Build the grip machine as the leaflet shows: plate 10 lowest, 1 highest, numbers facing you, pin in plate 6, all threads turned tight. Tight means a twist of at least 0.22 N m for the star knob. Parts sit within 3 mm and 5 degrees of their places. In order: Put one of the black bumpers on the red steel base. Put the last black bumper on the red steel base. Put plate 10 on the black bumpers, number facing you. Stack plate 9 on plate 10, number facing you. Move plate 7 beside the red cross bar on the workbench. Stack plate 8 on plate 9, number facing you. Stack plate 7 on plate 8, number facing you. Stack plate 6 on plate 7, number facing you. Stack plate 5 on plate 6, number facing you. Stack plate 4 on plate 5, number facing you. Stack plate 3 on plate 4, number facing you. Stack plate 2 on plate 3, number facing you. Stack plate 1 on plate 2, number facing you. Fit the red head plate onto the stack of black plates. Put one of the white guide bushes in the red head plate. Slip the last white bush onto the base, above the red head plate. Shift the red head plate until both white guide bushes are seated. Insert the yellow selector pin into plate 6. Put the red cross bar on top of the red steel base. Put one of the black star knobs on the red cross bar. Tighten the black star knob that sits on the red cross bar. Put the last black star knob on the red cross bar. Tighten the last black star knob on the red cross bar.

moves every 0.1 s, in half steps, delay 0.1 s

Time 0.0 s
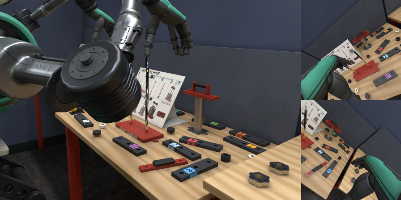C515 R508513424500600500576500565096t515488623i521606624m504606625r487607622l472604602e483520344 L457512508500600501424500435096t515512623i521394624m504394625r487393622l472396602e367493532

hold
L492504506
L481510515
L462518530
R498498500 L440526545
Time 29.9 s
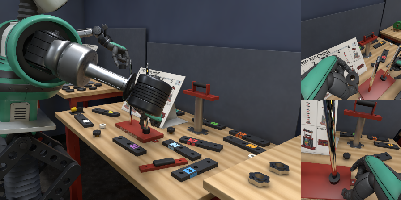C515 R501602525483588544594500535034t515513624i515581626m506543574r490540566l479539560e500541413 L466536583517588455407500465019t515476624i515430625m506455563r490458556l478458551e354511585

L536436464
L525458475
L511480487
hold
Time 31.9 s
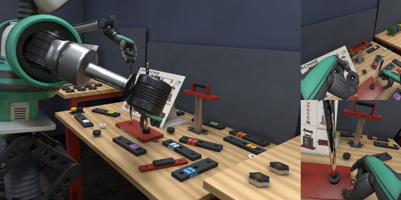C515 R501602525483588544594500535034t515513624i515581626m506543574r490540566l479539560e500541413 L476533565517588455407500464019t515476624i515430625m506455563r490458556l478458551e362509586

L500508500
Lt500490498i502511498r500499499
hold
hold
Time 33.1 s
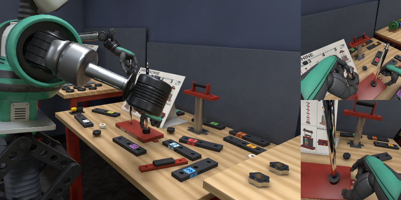C515 R501602525483588544594500535034t515513624i515581626m506543574r490540566l479539560e500541413 L476552565517588455407500464019t515476624i516430626m506455563r490457556l478458551e360516586

L498592498e500520500
L498594498e504518500
L498594498
L496594498
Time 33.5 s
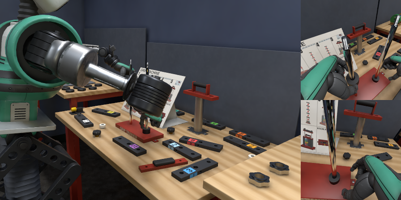C515 R501602525484588544594500535034t515513624i515581626m506543574r490540566l479539560e500541413 L477571565517588455407500464018t514475624i516430626m506455563r490457556l478458551e361520586

L496594498t502491498i500511497
L496594498
L496594500
L496594500e522526497
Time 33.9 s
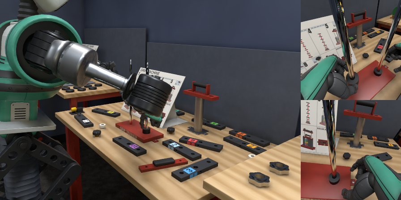C515 R501602525483588544594500535034t515513624i515581626m506543574r490540566l479539560e500541413 L477590565517587455407500464018t515474624i515429625m506455563r490457556l478458551e364527586

L496590498
L496578498
L496564500
L496542500
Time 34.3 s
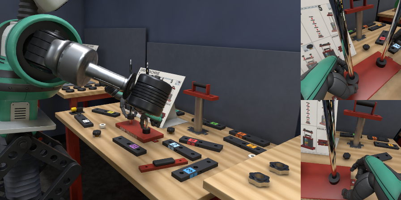C515 R501602525483588544594500535034t515513624i515581626m506543574r490540566l479539560e500541413 L477607565518587455407500464018t515474624i515428625m506455563r490457556l478458551e368532585

L496524500t501495499i502510498
L496512500t500498500i500503500
L496506500t500501500i500499500
hold
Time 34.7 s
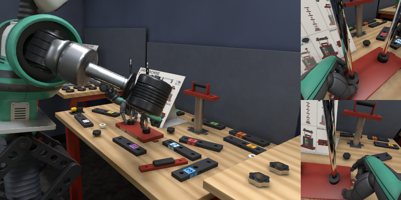C515 R501602525483588544594500535034t515513624i515581626m506543574r490540566l479539560e500541413 L476612565518587455407500464019t515474624i515427626m506455563r490457556l478458551e369533584

L498502500t500502500i500499500
L500500500500502500500t500503500i500499500
L500500500t500507500i500496500m500501502r500501501l500501501
L500498500500500500500t500510500i500493499m500501505r500501502l500500503
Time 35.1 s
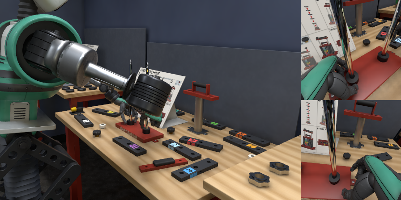C515 R501602525483588544594500535034t515513624i515581626m506543574r490540566l479539560e500541413 L476612565517587454406500465023t515477624i515424626m506455563r490457556l478458551e369533584

Li500494500m500502507r500502506l501502505
Li500498500m500501507r500501504l500501503
Li500501500m500500506l501502503
Lr500500502l501501503
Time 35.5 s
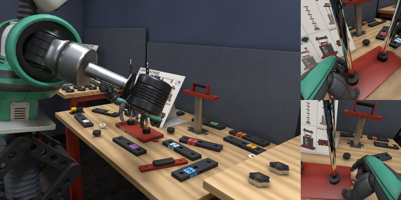C515 R501602525484588544594500535034t515513624i515581626m506543574r490540566l479539560e500541413 L476612565517587455406500465033t515486624i515418625m506457571r490459561l478460556e369533584

hold
Lr500500502
L500500500r500500502l500500502
Lr500500502
Lr500500502l500500501
hold
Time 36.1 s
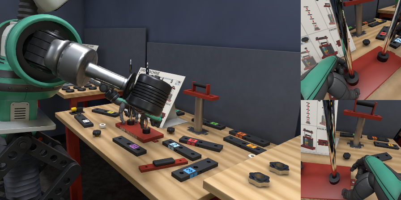C515 R501602525483588544594500535034t515513624i515581626m506543574r490540566l479539560e500541413 L476612565517587455406500465033t515486624i515419625m506456574r490459565l479461560e369533584

hold
R507492484496498498500 L496490508
R514484465488494495500 L491478521
R525472439479488491500 L482464537
R533466416473484487500 L472458544498500502500t500503500i500498500
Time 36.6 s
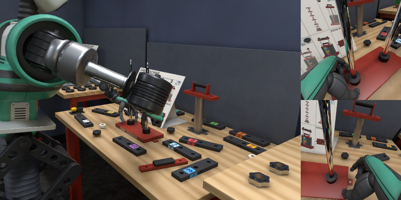C515 R503600520485591538592500538034t515513624i515581626m506543574r490540566l479539560e501537408 L475609568517587455406500465033t515486624i515419625m506456574r490459565l479461560e366532585

R541458402469480486500 L453462529t500508500i500493500
R542456396465480484500e490442428 L436472503500502500500
R542458396465480482500e484448431 L426488470502512500500
R539462404469482484500e478460435 L425500440504526502500
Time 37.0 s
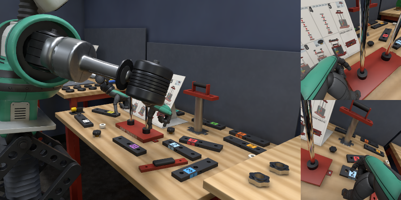C515 R511592499492598516587499550034t515513624i515581626m506543574r490540566l479539560e498526393 L464602572517588455406500466044t515493624i515413625m506456574r490459565l479461560e354528584

R530470426477486487500e479472451 L436506425506542504500
R519480451483490491500 L450506423508556502500
R511490475 L458508420510566501500
L463508418512572499500e516506503
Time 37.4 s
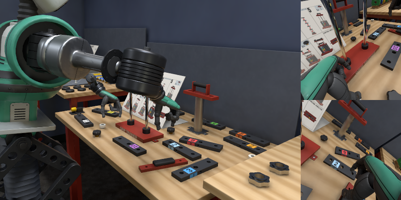C515 R517587485500600501582500558034t515513624i515581626m506543574r490540566l479539560e495522386 L451604557501590457400500497045t515494624i515413625m506456574r490459565l479461560e349528583

L467504414512574497500e532504506
L471502413512576497500
L477498413512576495500
L481496415510574493500
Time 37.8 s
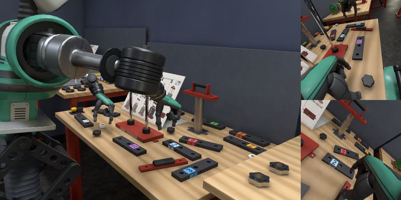C515 R517587484500600500582500558034t515513624i515581626m506543574r490540566l479539560e495521386 L443605540483594470413500549045t515494624i515413625m506456574r490459565l479461560e356529584

L488494419508574492500
L492490424508574492500
L498486430507574490500e578512500
L504484434505574488500e584508495
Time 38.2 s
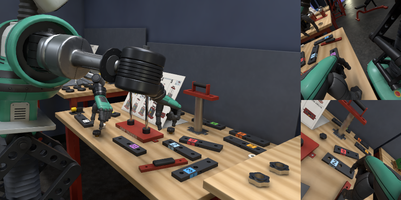C515 R517587484500600500582500558034t515513624i515581626m506543574r490540566l479539560e495522386 L440603525478597488450500587045t515494624i515413625m506456574r490459565l479461560e370533585

L511482441503574488500e588508489
L517480447501572488500e589508483
L521480453499572488500e591506477
L528480460497574486500e591504471
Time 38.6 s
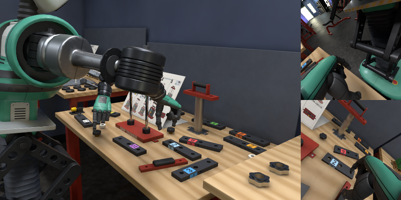C515 R517587484500600500582500558034t515513624i515581626m506543574r490540566l479539560e495522386 L442600513484599501502500600045t515494624i515413625m506456574r490459565l479461560e389534581

L534478468495574486500
L541482474495572488500
L549484481495570488500
L561488487493566490500
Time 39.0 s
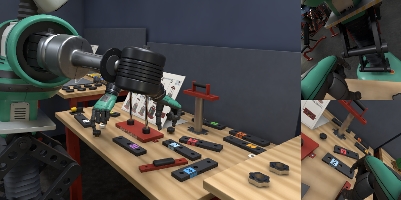C515 R517587484500600500582500558034t515513624i515581626m506543574r490540566l479539560e495521386 L450596507495600503553500585045t515494624i515413625m506456574r490459565l479461560e406535573

L580496494494550492500e581494441
L594508497496534494500e578494434
L600526503500518496500
L598540503
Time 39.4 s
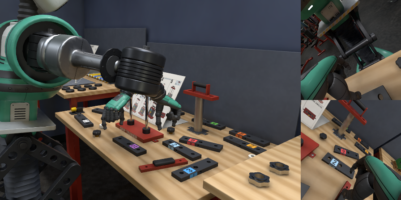C515 R517587484500600500582500558034t515513624i515581626m506543574r490540566l479539560e495522386 L468596505500600499578501563045t515494624i515413625m506456574r490459565l479461560e423535559

L576540504
L548532501502500498500
L522518503
hold
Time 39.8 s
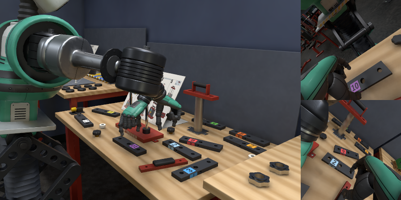C515 R517587484500600500582500558034t515513624i515581626m506543574r490540566l479539560e495522386 L482603506499600500579501562045t515494624i515413625m506456574r490459565l479461560e430537547

hold
hold
hold
R500500498 Lt500502501i501497501m500500505
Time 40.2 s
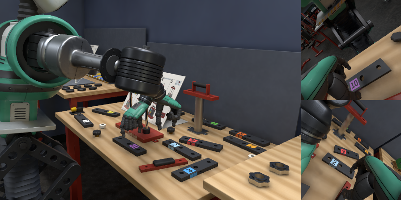C515 R517587484500600500582500558034t515513624i515581626m506543574r490540566l479539560e495522386 L482604506500600500578500562045t515494624i515413625m506456574r490459565l479461560e430537547

Lt500507501i504491501m499498521
Lt500513500i506487500m498477542
Lt500515498i506489499m500445543
Li505491498m501448526
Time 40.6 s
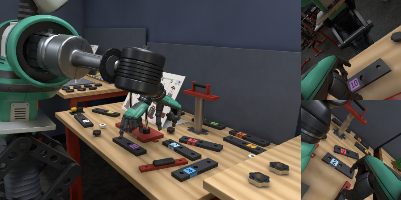C515 R517587484500600500582500558034t515513624i515581626m506543574r490540566l479539560e495522385 L482604506500600500578499562077t515507624i521399625m504432619r490459565l479461560e430537547

Lm502463507
Lm501484500
hold
hold
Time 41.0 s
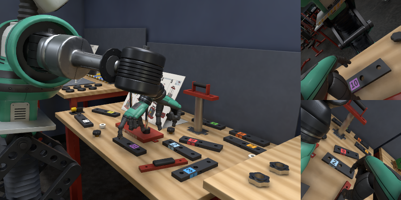C515 R517587484500600500582500558034t515513624i515581626m506543574r490540566l479539560e495522385 L482604506500600500578499562096t515512623i523394624m506394625r490459565l479461560e430537547

L500502500t500496501i500504501m500501500
L498506500t500488502i500510502m500507500
L496510500t500483501i500515501m500512500
L494512502i500512500m500512500
L494512502t500496500i500508500m500511500
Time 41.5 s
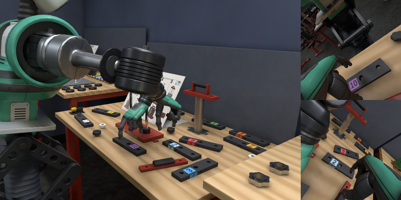C515 R517587484500600500582500558034t515513624i515581626m506543574r490540566l479539560e495522385 L482605506500600500578500562077t515498625i523408626m506404625r490459565l479461560e429538547

L494512500t500498500i500503500m500505500
L496514500500502500500t500498500i500499500m500499500
L496514500t500498500i500501500m500502500
L494514500
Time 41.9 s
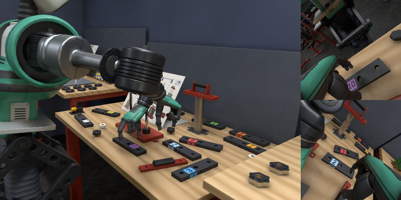C515 R517587484500600500582500558034t515513624i515581626m506543574r490540566l479539560e495522385 L481608506500600500579500562069t515494624i523411626m506409625r490459565l479461560e429540547

L494514500t500497500m500502500
L494518500t500495500i500503500m500505500
L494520500i500503500m500505500
L494524502t500495500i500504500m500505500e502506496
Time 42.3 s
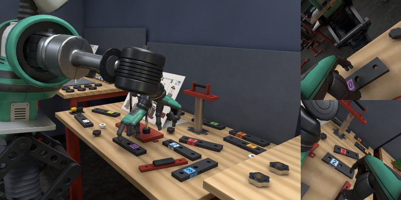C515 R517587484500600500582500558034t515513624i515581626m506543574r490540566l479539560e495522385 L480612506500600500579500561061t515490624i523414626m506414626r490459565l479461560e428541547

L496528504t500496500i500504500m500505500e502506492
L498524502498500500500t500496500i501504500m500505500e501508490
L498518502t500496500i501504500m500505500e502508494
Lt500496500i500505500m500505500
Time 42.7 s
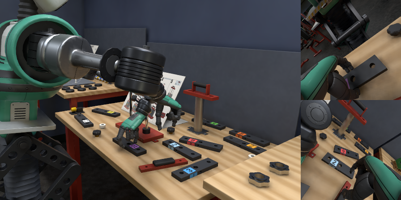C515 R517587484500600500582500558034t515513624i515581626m506543574r490540566l479539560e495521385 L479617507500600499579500561051t515485624i524419626m506421626r490459565l479461560e428543545

Lt500496500i500506500m500501500
Lt500501500i500501500
Lt500488498i499507499m500507498r500500499l500500499
Lt502475494i498513497m500514496r500500497l501500497
Lt503465490i498519496m500519494
